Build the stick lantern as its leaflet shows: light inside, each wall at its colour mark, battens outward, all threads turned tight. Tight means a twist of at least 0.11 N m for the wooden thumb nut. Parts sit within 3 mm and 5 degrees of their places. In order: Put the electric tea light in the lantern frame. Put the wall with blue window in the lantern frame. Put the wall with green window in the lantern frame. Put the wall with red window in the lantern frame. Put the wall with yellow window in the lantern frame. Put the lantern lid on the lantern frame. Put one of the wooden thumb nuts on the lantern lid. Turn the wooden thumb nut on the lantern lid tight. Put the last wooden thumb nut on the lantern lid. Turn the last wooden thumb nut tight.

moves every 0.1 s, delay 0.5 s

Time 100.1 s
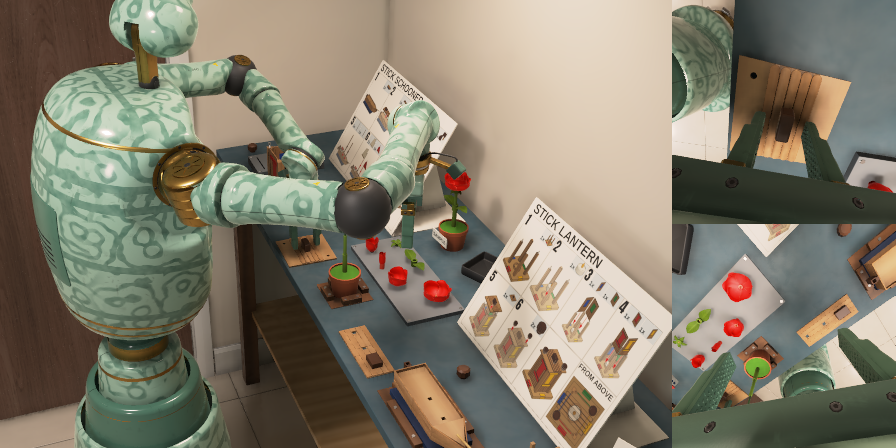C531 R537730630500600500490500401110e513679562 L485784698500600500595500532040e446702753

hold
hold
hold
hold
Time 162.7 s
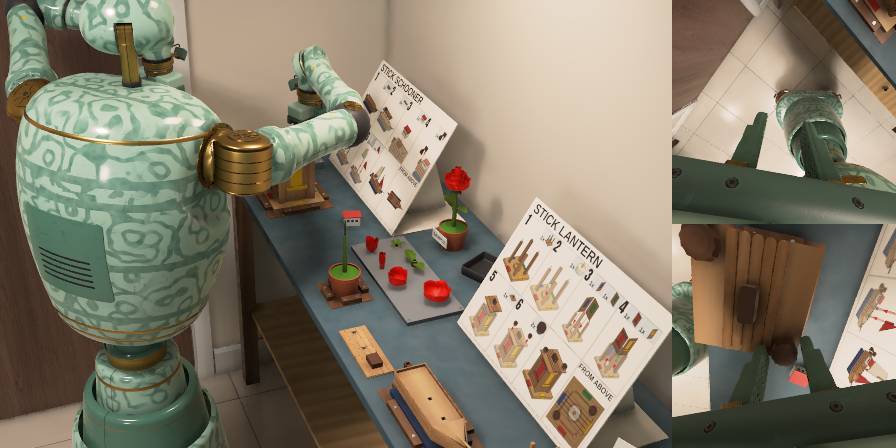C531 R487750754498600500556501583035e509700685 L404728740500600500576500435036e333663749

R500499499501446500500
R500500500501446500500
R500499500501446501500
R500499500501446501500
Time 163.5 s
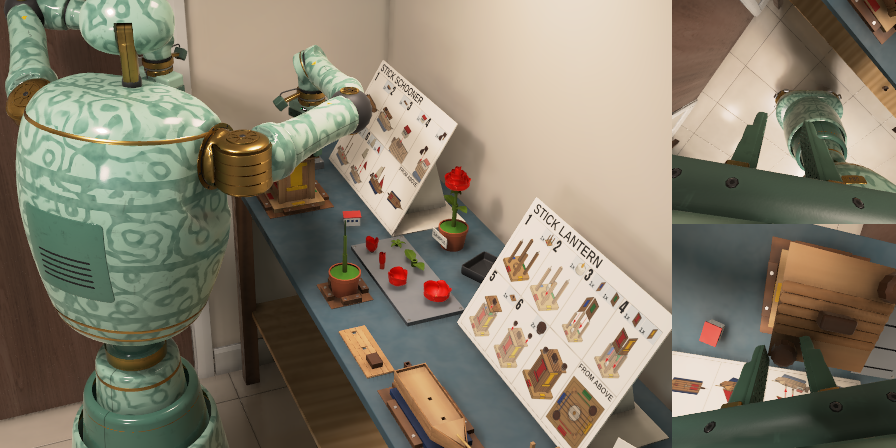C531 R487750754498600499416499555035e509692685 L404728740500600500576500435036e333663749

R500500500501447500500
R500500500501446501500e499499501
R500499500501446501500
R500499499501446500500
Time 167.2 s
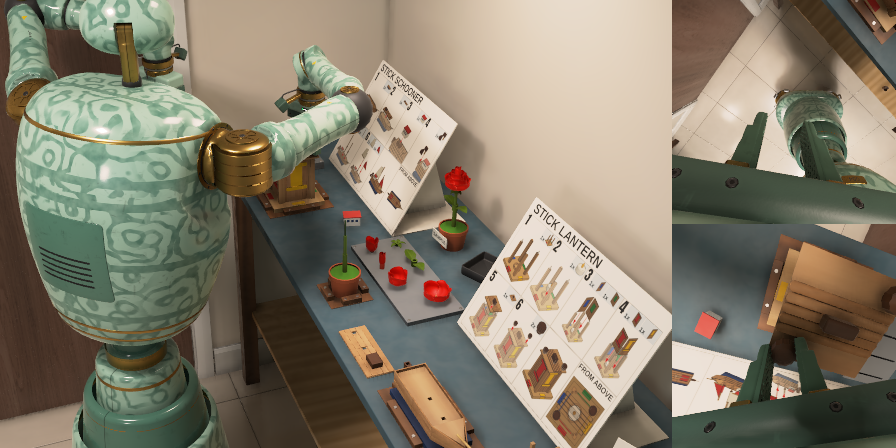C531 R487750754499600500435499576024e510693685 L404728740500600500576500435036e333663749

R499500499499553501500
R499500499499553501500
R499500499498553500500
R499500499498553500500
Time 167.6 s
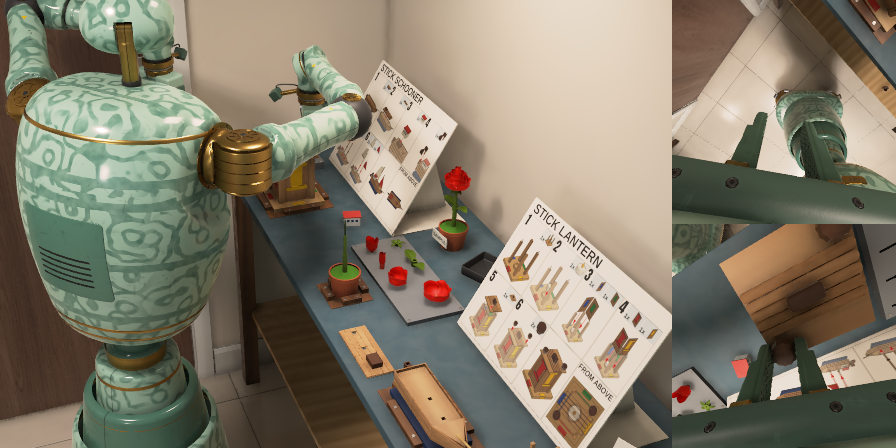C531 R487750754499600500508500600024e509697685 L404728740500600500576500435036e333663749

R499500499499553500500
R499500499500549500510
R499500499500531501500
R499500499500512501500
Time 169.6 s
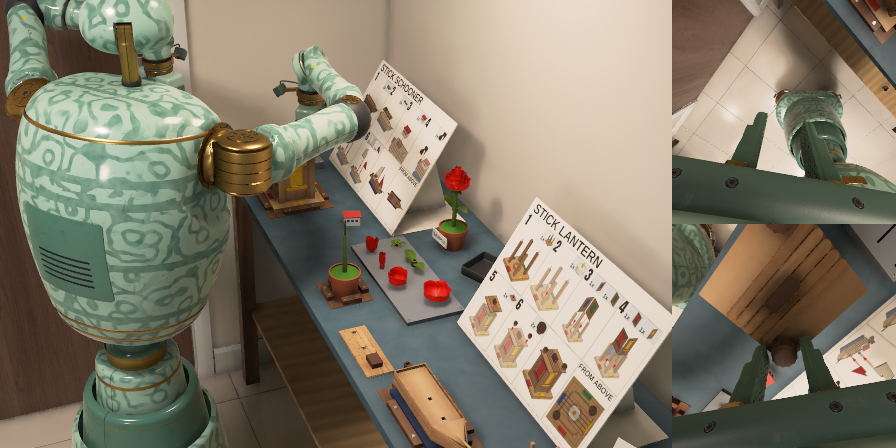C531 R487750754499600500504500600034e509696685 L404728740500600500576500435036e333663749

R499500499501447500500
R500499499501447500500
R500499499501446500500e500497501
R500499500501446500500
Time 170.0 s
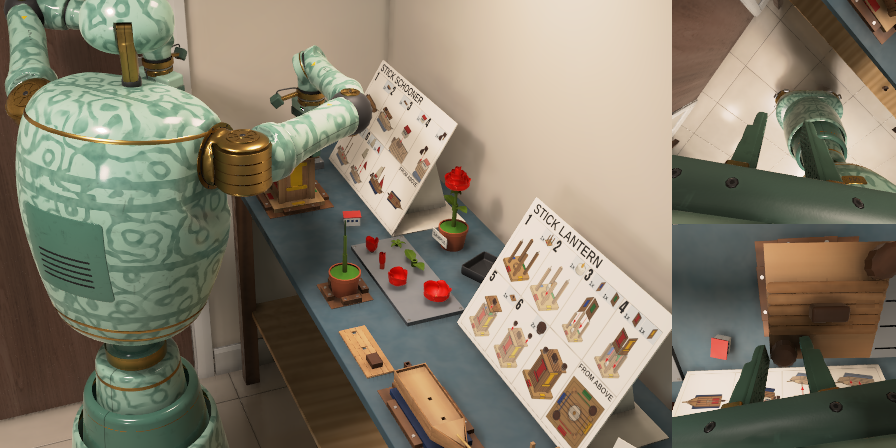C531 R487751754498600500432499573034e509692685 L404728740500600500576500435036e333663749

R500499500501446501500
R500499500501447501500
R500500499501447500500
R500499499501446500500
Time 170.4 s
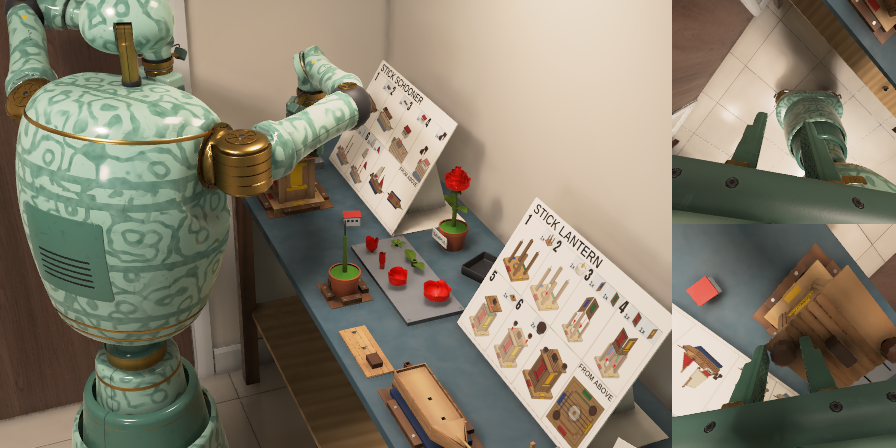C531 R487751754499600500400499503034e509690685 L404728740500600500576500435036e333663749

R499499500501446500500
R499500500501447500500
R500500500501446500500
R500499499500450500500
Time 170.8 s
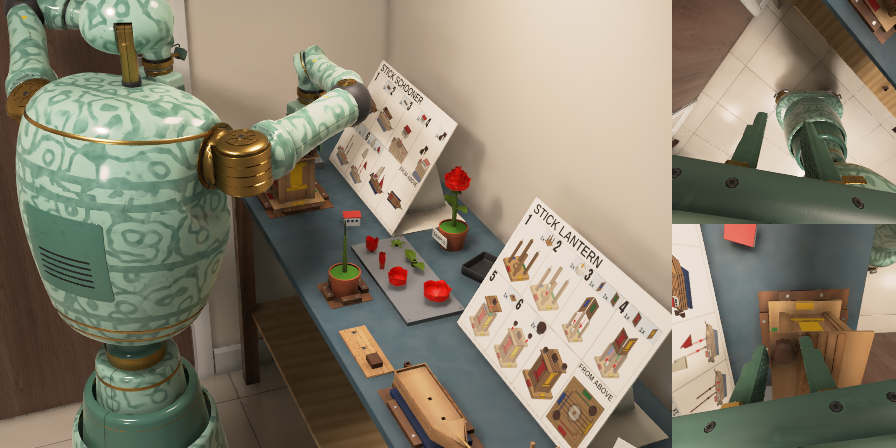C531 R487751754498600500428499431034e509688685 L404728740500600500576500435036e333663749

R500499499500468500500
hold
hold
R500499500500500500466
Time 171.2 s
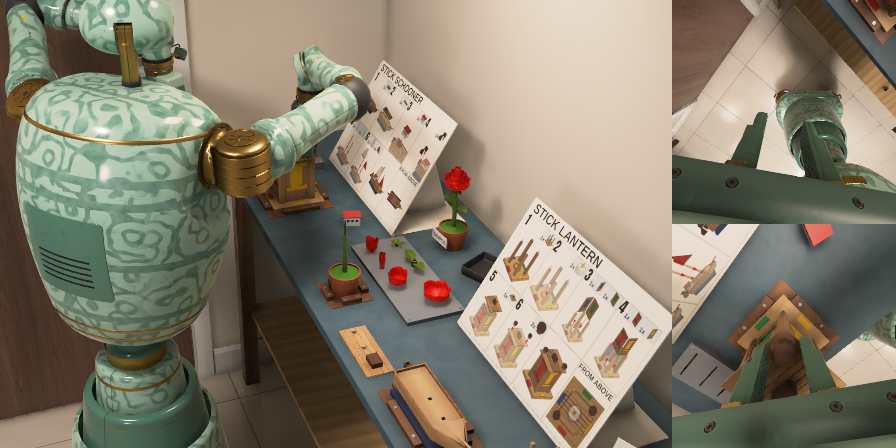C531 R487751754498600500498500400034e509685685 L404728740500600500576500435036e333663749

hold
hold
hold
hold
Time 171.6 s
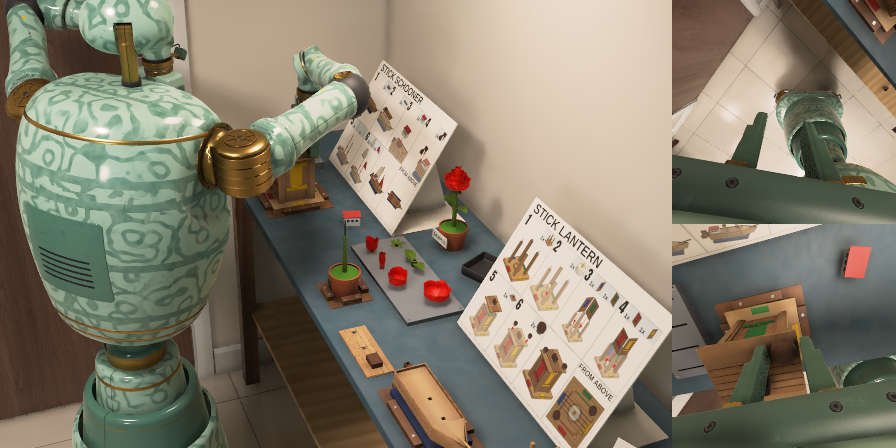C531 R487751754498600500536500407034e509685685 L404728740500600500576500435036e333663749

hold
R500499499500522500500
R500499499500544500500
R500500499499553500500
R500499499499553500500e501508500
R500499499499553500500
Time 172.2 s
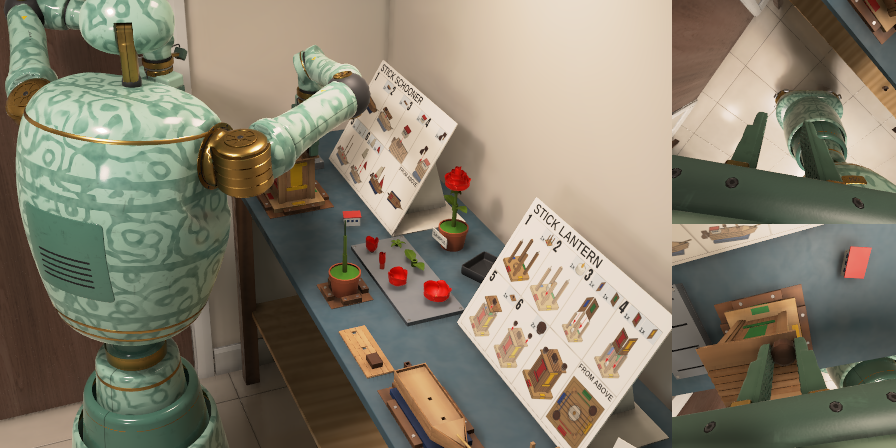C531 R487751754498600500536500407024e508685685 L404728740500600500576500435036e333663749

R500499499499553500500
R500499499499553500500
R499499499499553500500
R499499499499553500500
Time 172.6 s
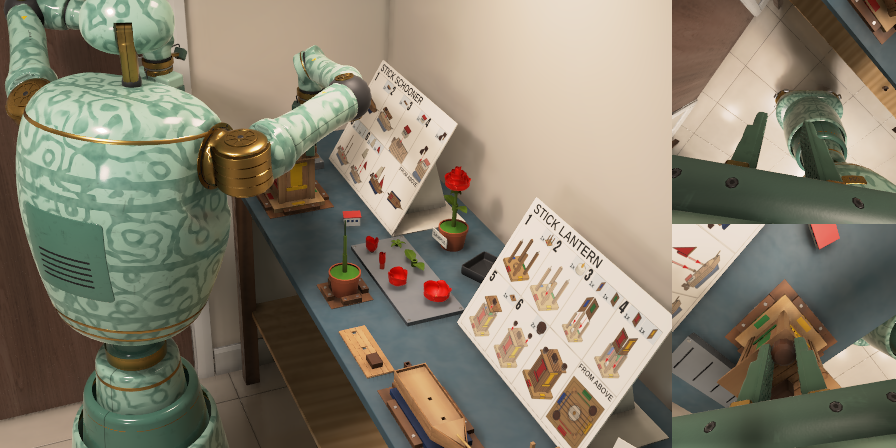C531 R487751754498600500467500406024e509687685 L404728740500600500576500435036e333663749

R500499499499553500500
R500500499499553500500
R500500499499553500500
R500499499499554500500
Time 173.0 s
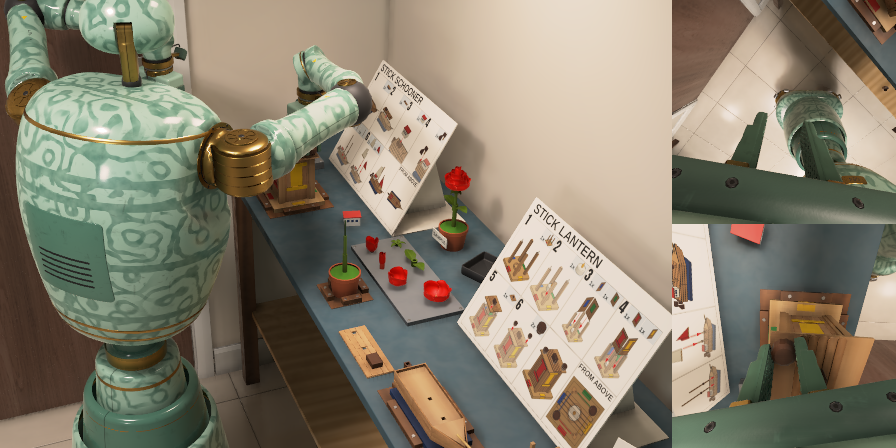C531 R487751754499600500410499456024e509689685 L404728740500600500576500435036e333663749

R499499499499553500500
R499500499499553500500
R499500499499553500500e499510501
R500500499499553500500
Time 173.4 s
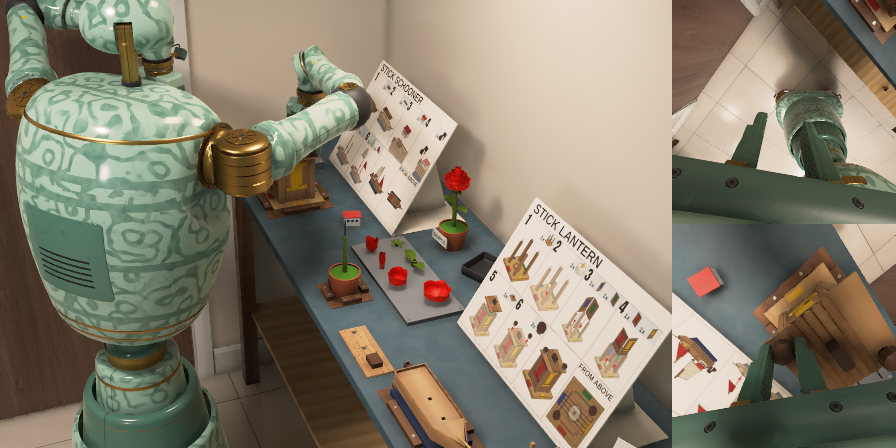C531 R487751754499600500405499532024e509691685 L404728740500600500576500435036e333663749

R500500499499553500500
R499500499498553500500
R499500499498553500500
R499500499498553499500
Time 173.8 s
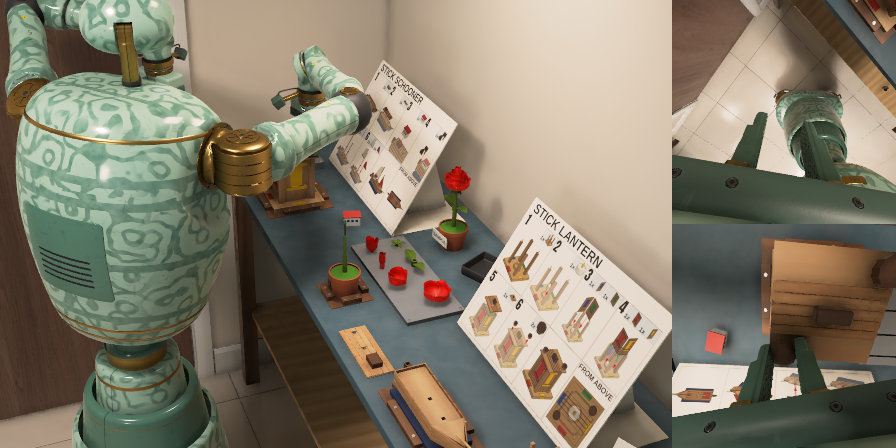C531 R487751754498600500456499590024e510694685 L404728740500600500576500435036e333663749

R499500499499553500500
R499500499499553500500
R499500499499553500500
R499500499499553500500e497512501
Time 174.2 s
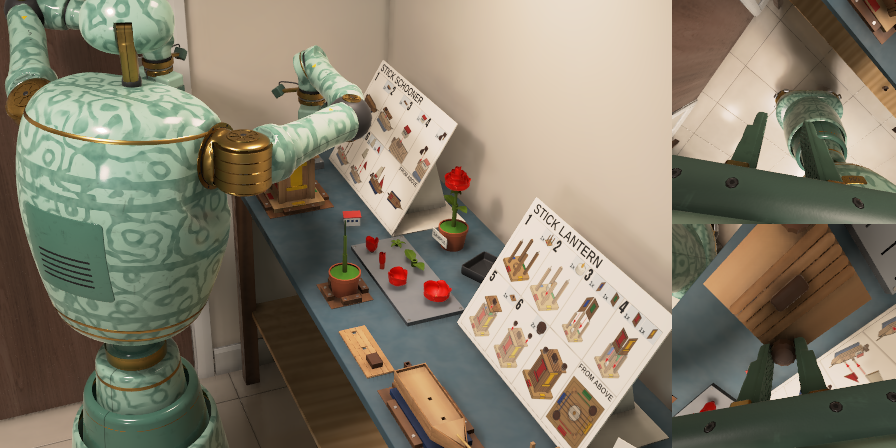C531 R487751754498600500532501595024e509697685 L404728740500600500576500435036e333663749

R499500499499550500510
R499500499499532500500
hold
R500499500
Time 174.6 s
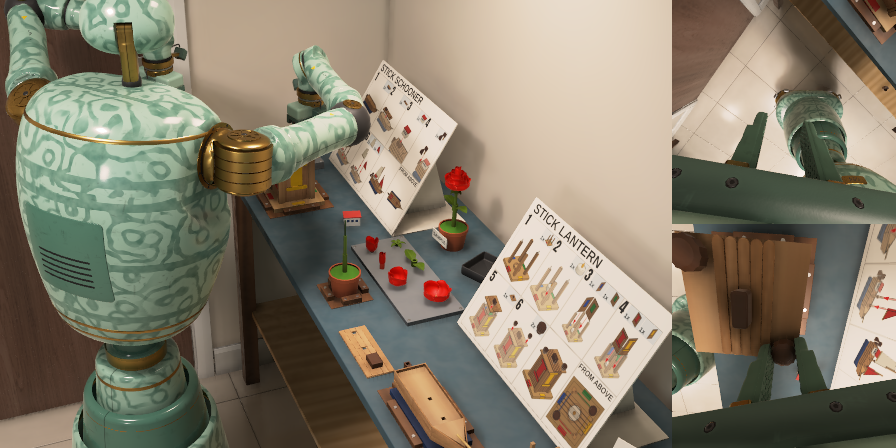C531 R487751754499600500590501544024e509701685 L404728740500600500576500435036e333663749

R500499500501496500500
R500499500501478501500
R500499499501458501500
R500499499501449500500
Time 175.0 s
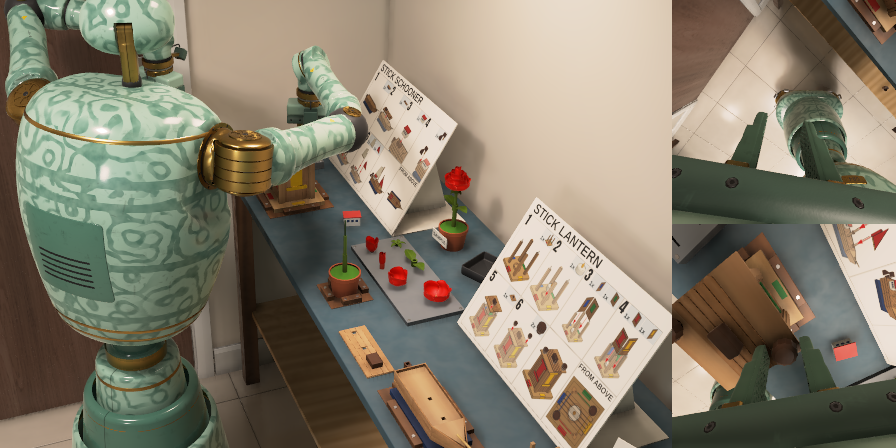C531 R487751754499600499600501498034e508704685 L404728740500600500576500435036e333663749

R500499500501447500500
R500499500500447500500
R500499499501447500500
R500500499501447500500
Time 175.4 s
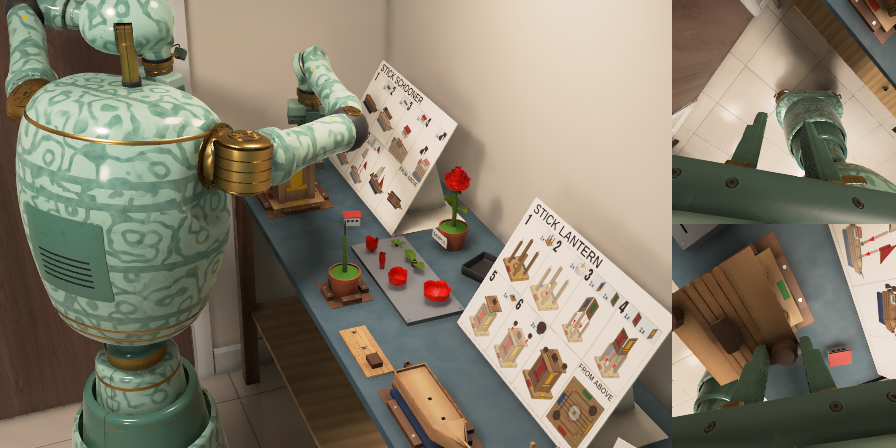C531 R487751754498600499596502529034e508702685 L404728740500600500576500435036e333663749

R500499500501447500500
R500499500501447500500
R500499500501447501500
R500499499500447501500
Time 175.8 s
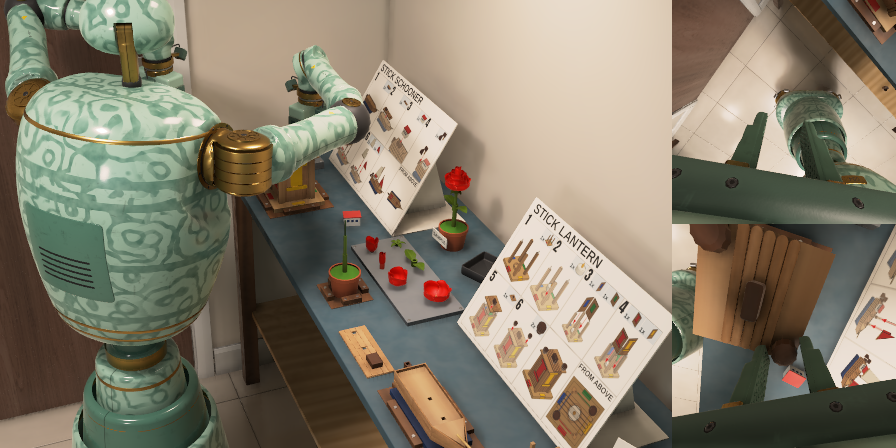C531 R487751754499600500539501592034e509698685 L404728740500600500576500435036e333663749

R500499499501447500500
R500499500501447500500
R500500500501447500500e500497500
R500499500501447500500
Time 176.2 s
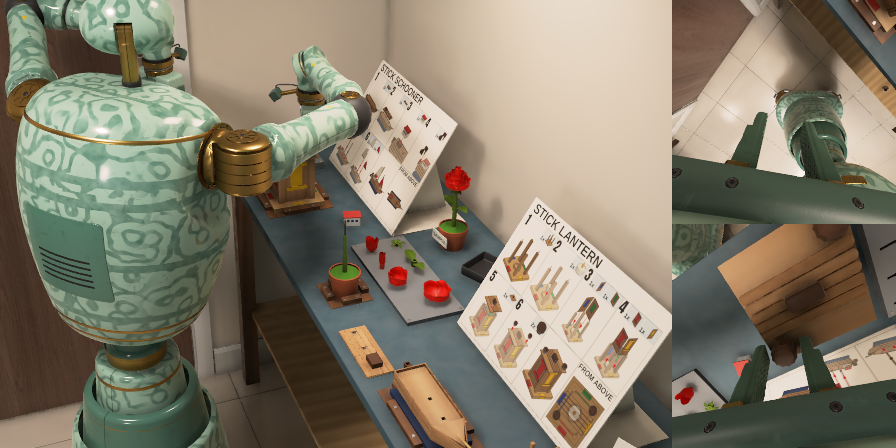C531 R487751754498600499462500593034e509694685 L404728740500600500576500435036e333663749

R500500499501447501500
R500499499501447501500
R500499500501447500500
R500499500501447500500
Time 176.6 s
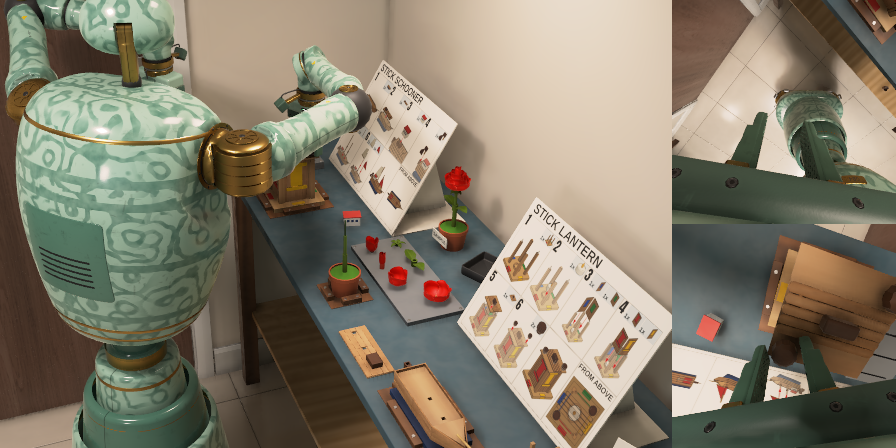C531 R487751754499600500412499548034e509692685 L404728740500600500576500435036e333663749

R500500500501447500500
R499499499501447501500
R499499499500447500500
R500499499500447500500
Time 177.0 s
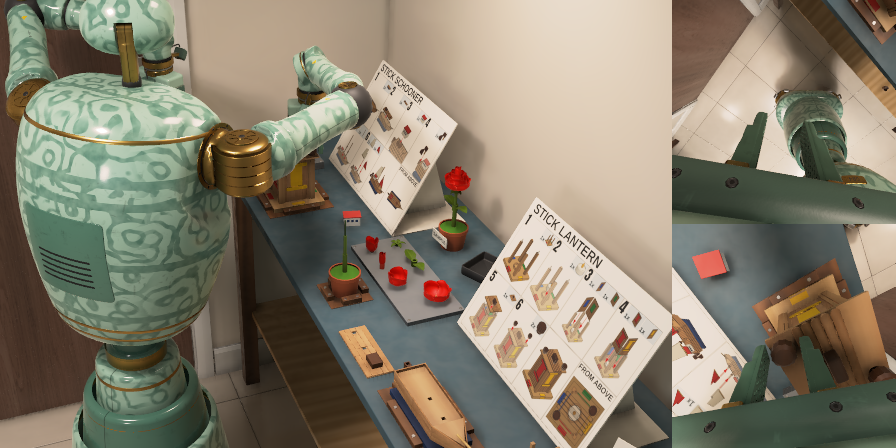C531 R487751754499600500404499472034e509689685 L404728740500600500576500435036e333663749

R500499500501447500500
R500499500501447501500
R500500499501450501500
R499500500500469500500
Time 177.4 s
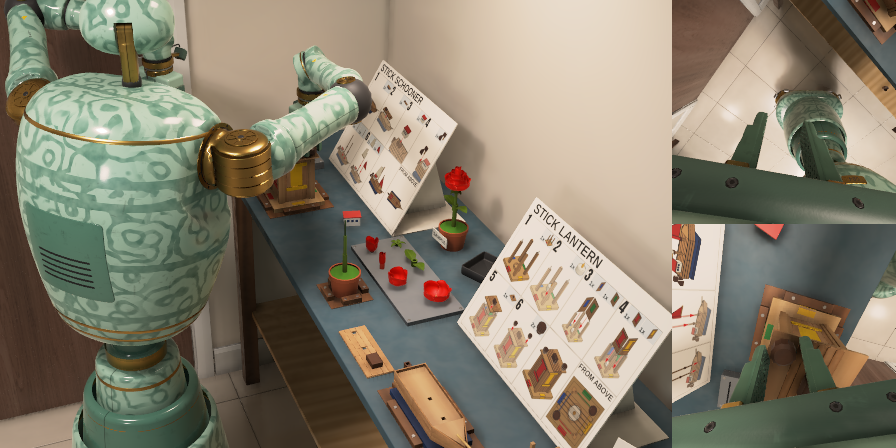C531 R487751754499600500452499412034e509687685 L404728740500600500576500435036e333663749

R500499500500488500500
hold
R500499499500500500466
hold
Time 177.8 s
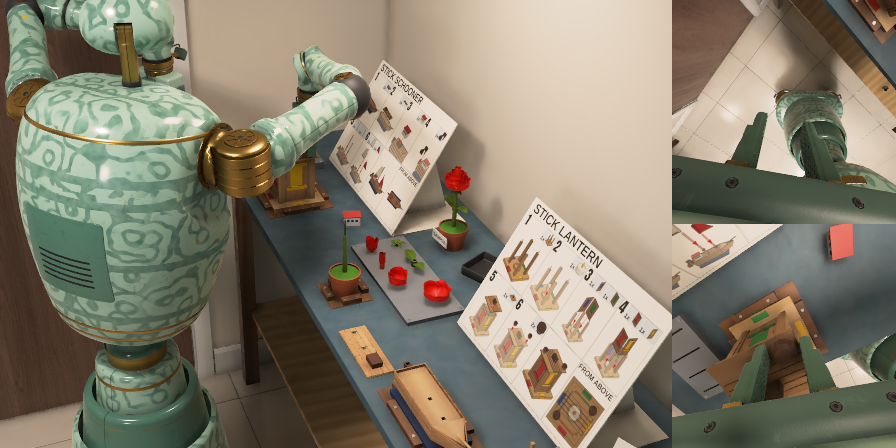C531 R487751754498600500532501405034e509685685 L404728740500600500576500435036e333663749

hold
hold
hold
hold
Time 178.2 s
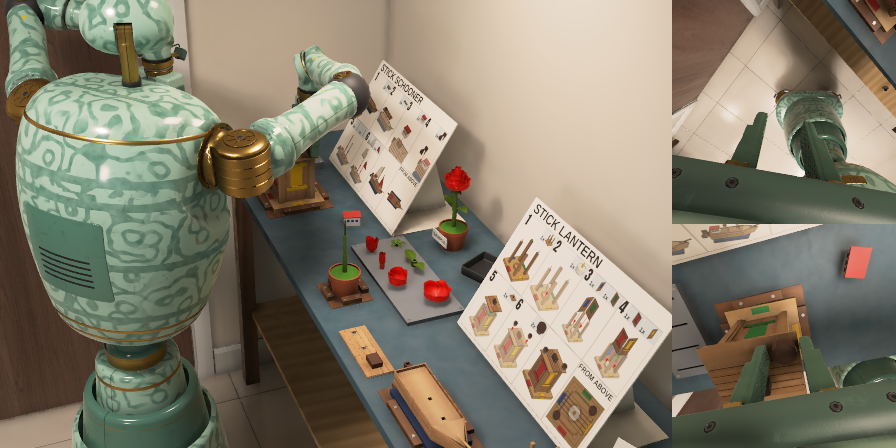C531 R487751754498600500536500407024e508684685 L404728740500600500576500435036e333663749

hold
hold
R499500499
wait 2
R499500499500522500500
R499500499499544500500e502507498
R499500499499553500500
R499500499499553500500
R499500499499553500500
R499500499498554500500
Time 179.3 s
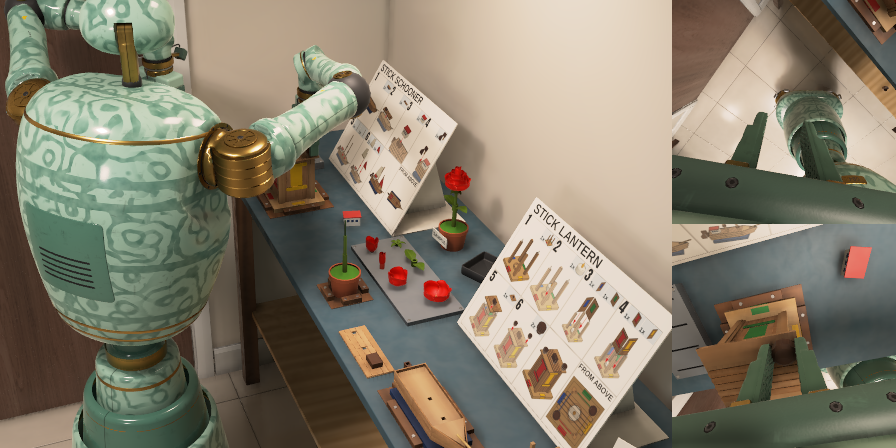C531 R487751754498600500525500403024e509685685 L404728740500600500576500435036e333663749

R499500499498554500500
R499500499499553500500
R499500499499553500500
R499500499499554500500
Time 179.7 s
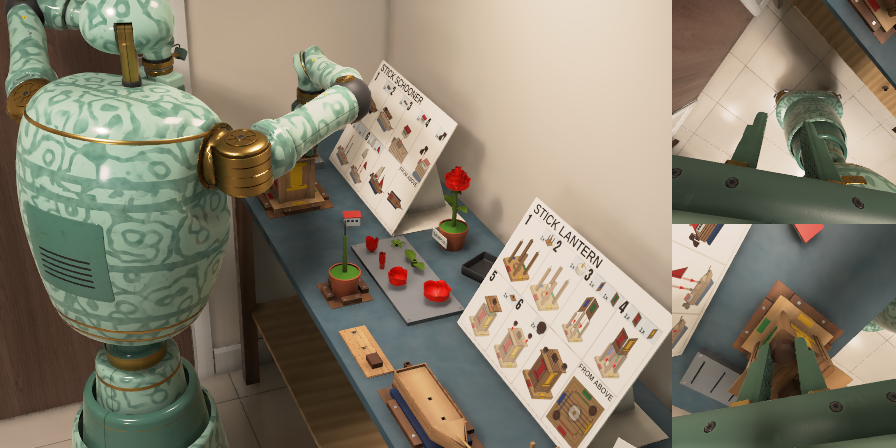C531 R487751754499600500450500413024e509687685 L404728740500600500576500435036e333663749

R499500499499553500500
R499500499499553500500
R499501499499553500500e500510500
R499501499499554500500
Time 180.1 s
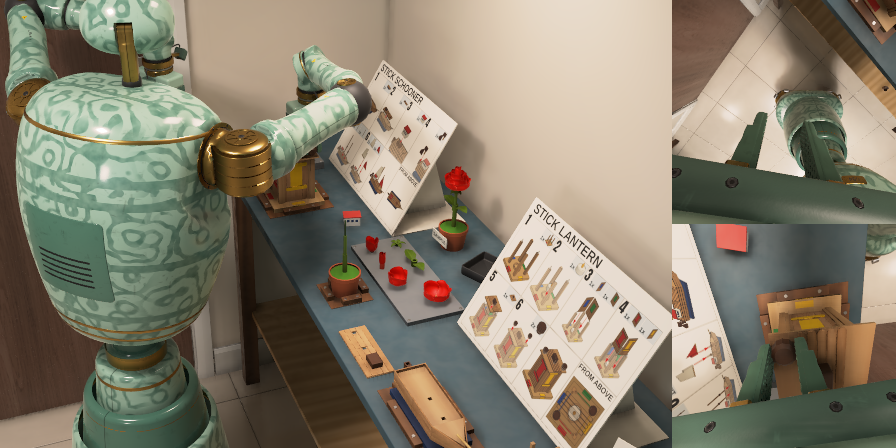C531 R487751754499600500403499474024e509689685 L404728740500600500576500435036e333663749

R499501499499553500500
R499501499499553500500
R499501499499553500500
R499501499499554500500
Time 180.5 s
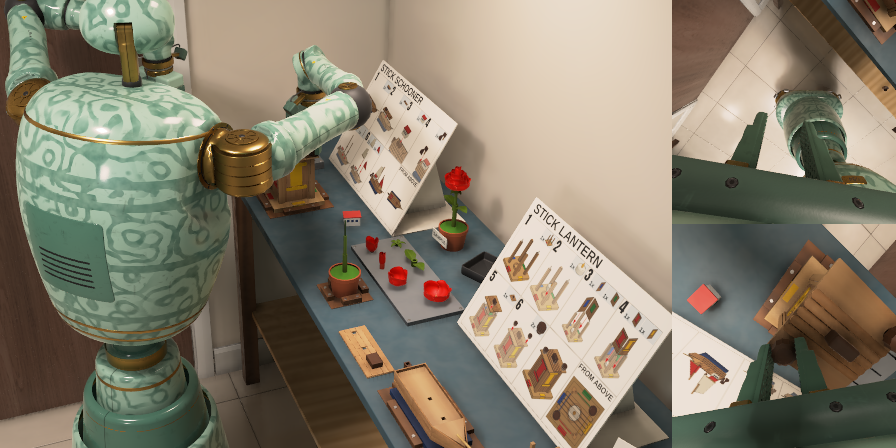C531 R487750754499600500413499550024e509692685 L404728740500600500576500435036e333663749

R499501499499554500500
R500499499500489500500
R500499499
hold
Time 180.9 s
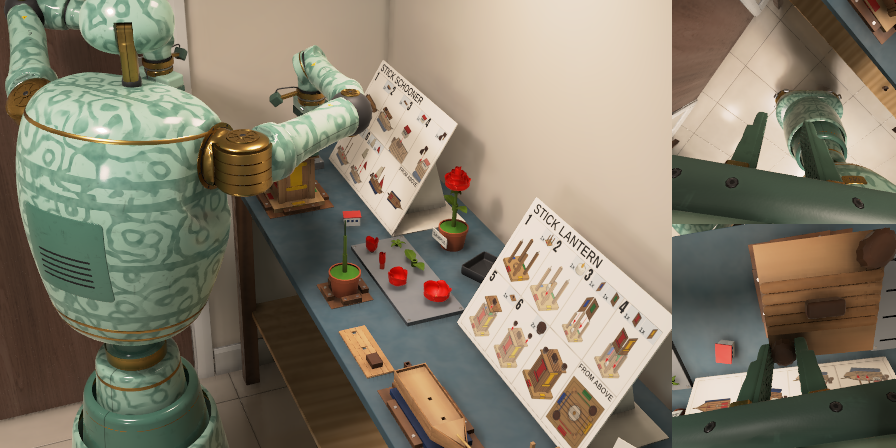C531 R487751754499600500484500599024e510695685 L404728740500600500576500435036e333663749

hold
hold
R500499500500509500500
R500499500500519500500
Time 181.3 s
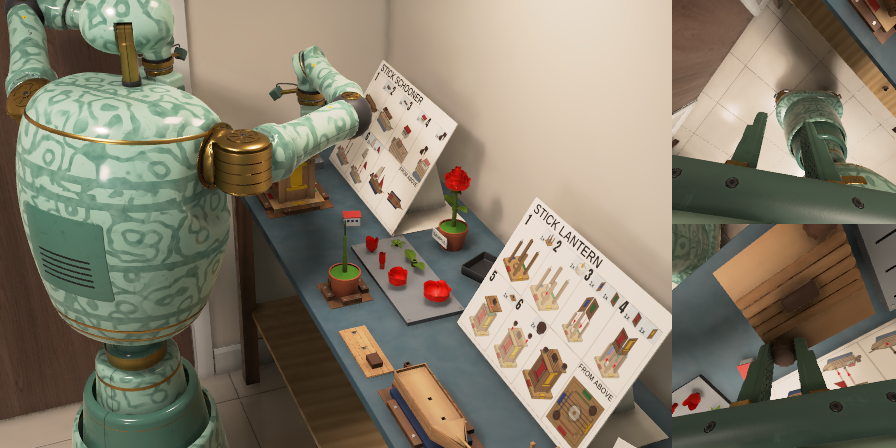C531 R487751754499600500484500599024e509695685 L404728740500600500576500435036e333663749

R500499499500523500500
R500499499500523500500
R500499499500523500500
R500499499499522500500
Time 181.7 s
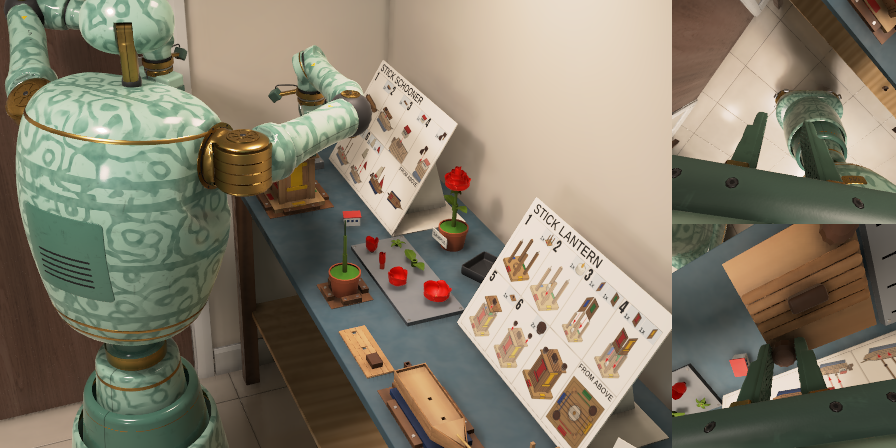C531 R487751754498600500488500599024e509695685 L404728740500600500576500435036e333663749

R500499499499517500500
R500499499500511500500
R499499499500508500500
R500499499500508500500
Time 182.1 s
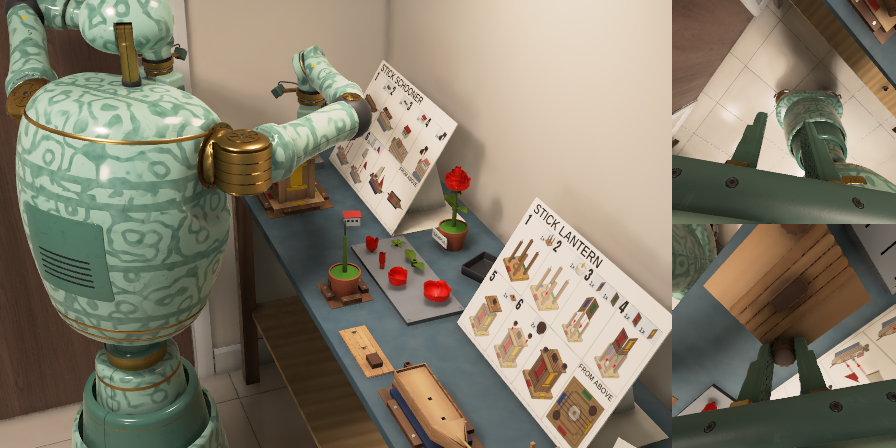C531 R487751754498600500522500598024e510696685 L404728740500600500576500435036e333663749

R500499499500508500500
R500499499500508500500
R500499499500508500500
R500499499499508500500
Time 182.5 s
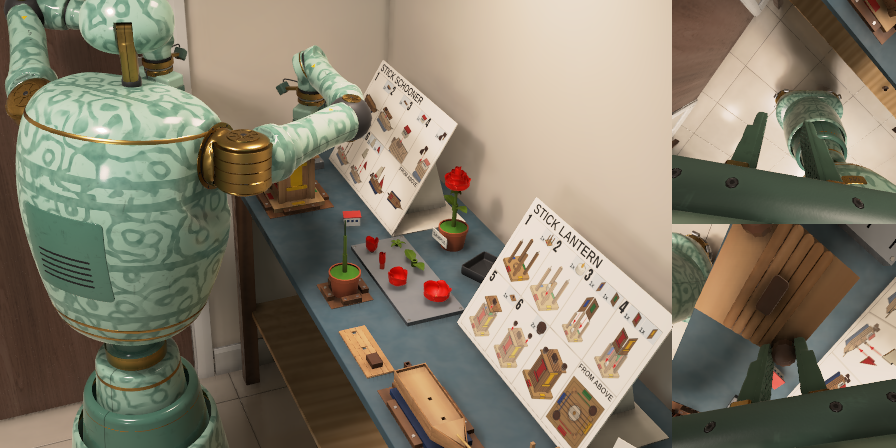C531 R487751754498600500540500592024e509697685 L404728740500600500576500435036e333663749

R500499499499508500500
R500499499500509500500
R499499499500509500500
R499499499500508500500
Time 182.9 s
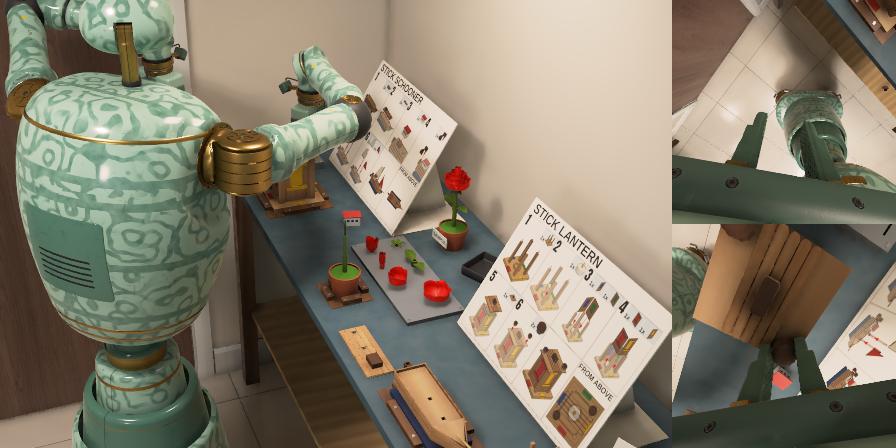C531 R487751754498600500550500587024e509697684 L404728740500600500576500435036e333663749

R500499499500497500500
hold
hold
hold
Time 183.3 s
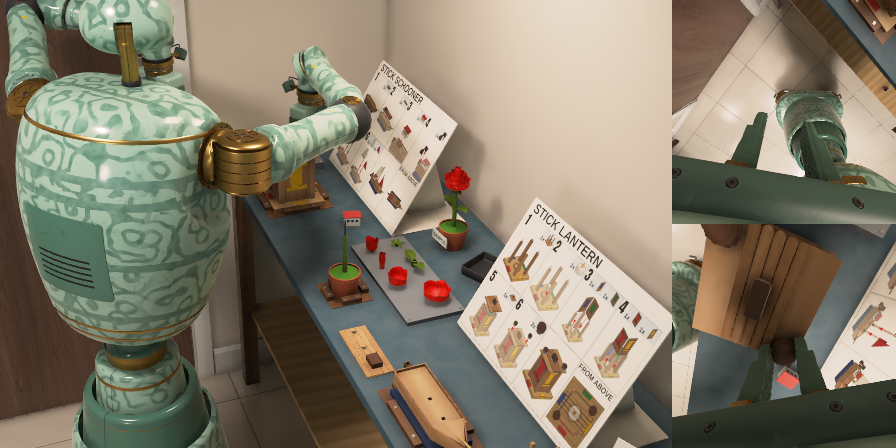C531 R487751754498600500560501580024e509698685 L404728740500600500576500435036e333663749

hold
R500499499500511500500
R500499499500522500500
R500499499500528500500
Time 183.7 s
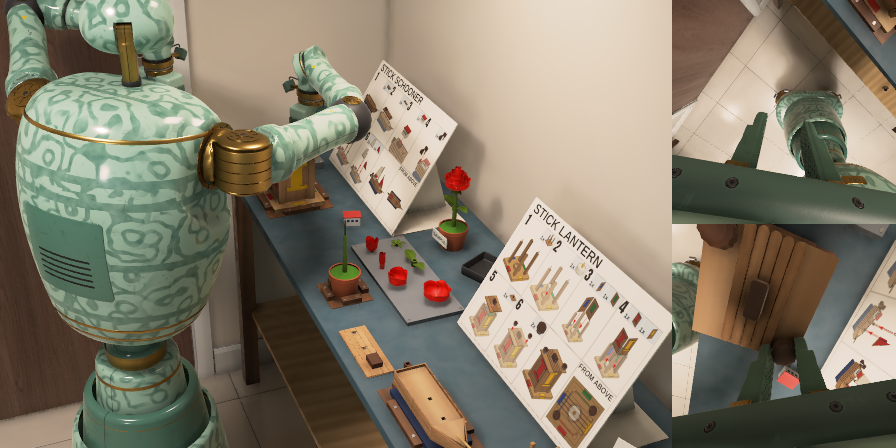C531 R487751754498600500558501581024e509698685 L404728740500600500576500435036e333663749

R499499499499529500500
R499499499499529500500
R499500500500527500500
R499500499500517500500
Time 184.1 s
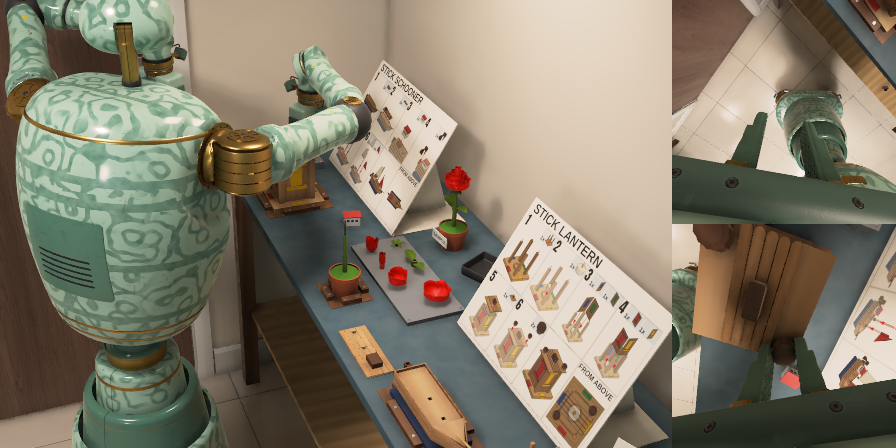C531 R487751754499600501569501572024e509698684 L404728740500600500576500435036e333663749

hold
hold
R499500499500500501512
hold
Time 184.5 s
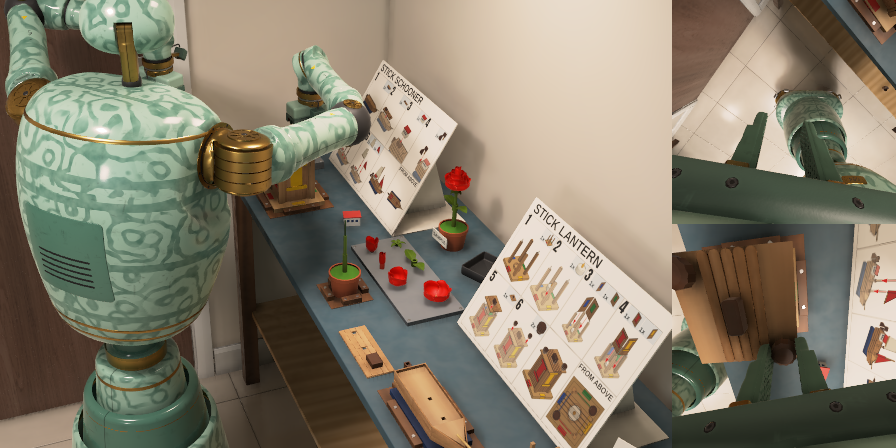C531 R487751754499600501592501538025e509700684 L404728740500600500576500435036e333663749

R500499500
hold
R500498500
R500490499
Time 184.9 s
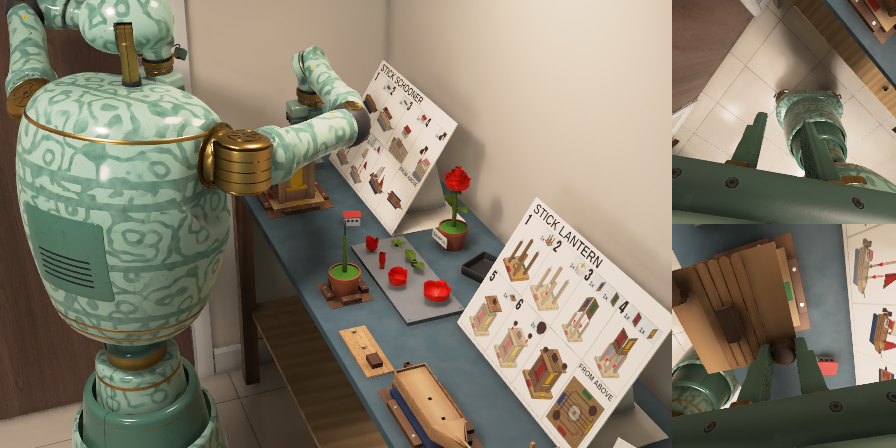C531 R487751754499600501594501533037e509700684 L404728740500600500576500435036e333663749

R500479499500500500505
R500465499
R500455500500500499513
R500449500
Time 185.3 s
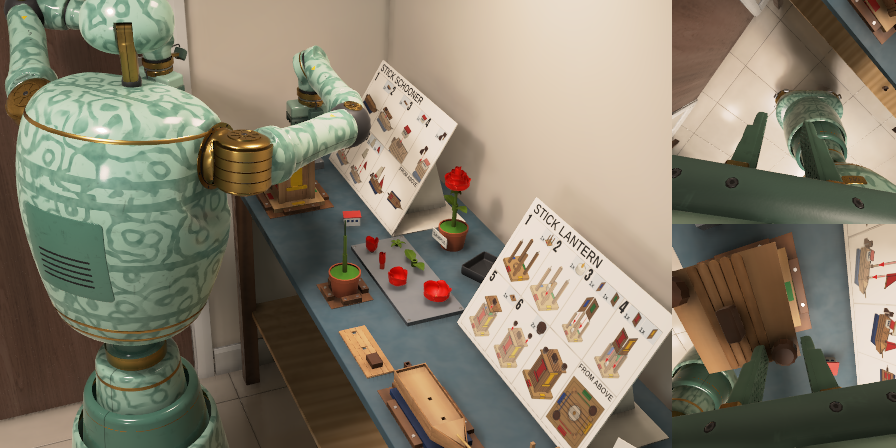C531 R487750754498600500594502533036e509700684 L404728740500600500576500435036e333663749

R499451499499500499506
R499461499
R499473500
R500486500
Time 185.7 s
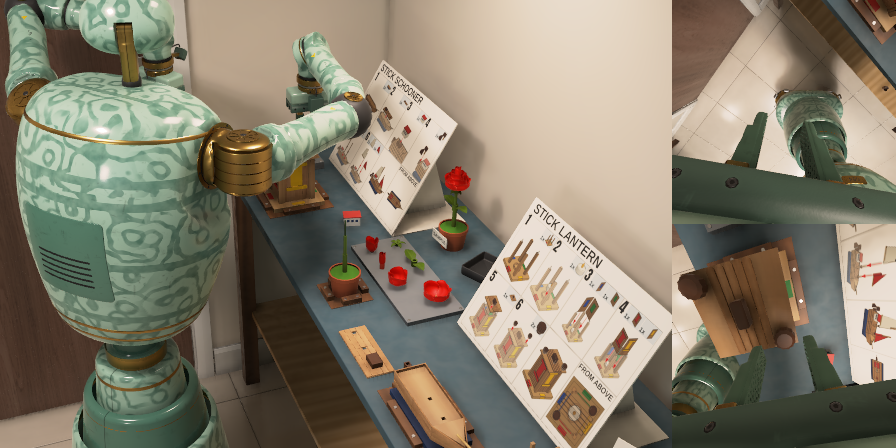C531 R487737754499600501594501533055e509692685 L404728740500600500576500435036e333663749

R501495499
hold
hold
hold
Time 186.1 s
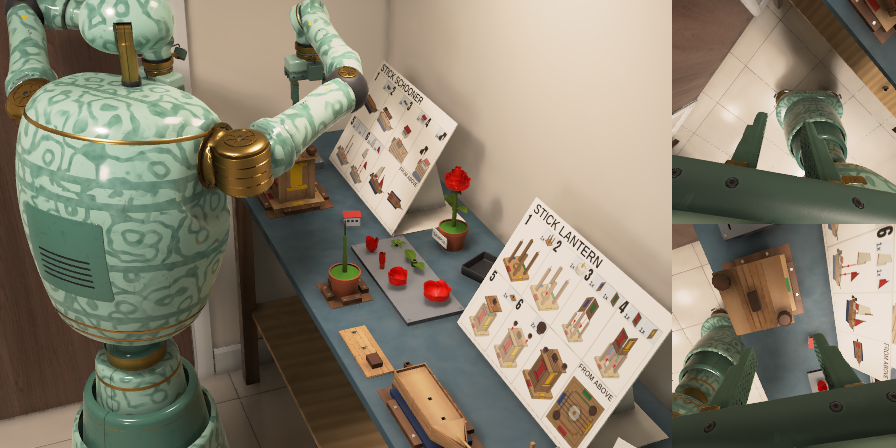C531 R487720754500600500594500533061e507681686 L404728740500600500576500435036e333663749

hold
hold
hold
R500500500
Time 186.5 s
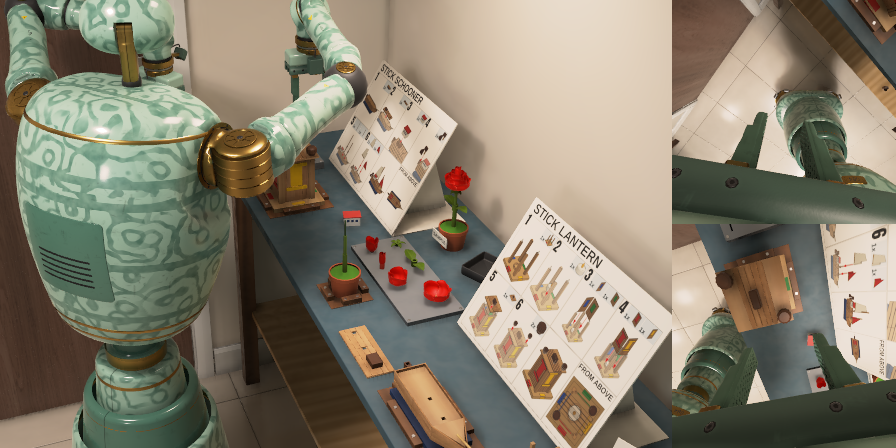C531 R487719754500600500594500533061e507680686 L404728740500600500576500435036e333663749

hold
hold
hold
R500499499
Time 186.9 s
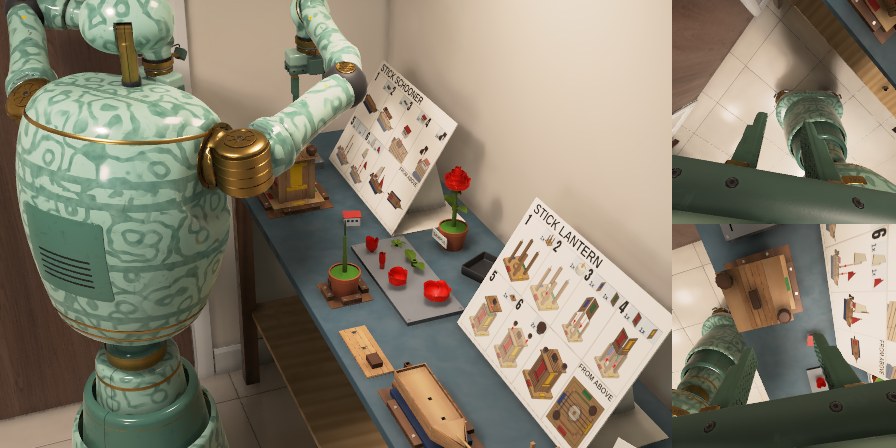C531 R487719754500600500594500533061e507680686 L404728740500600500576500435036e333663749

hold
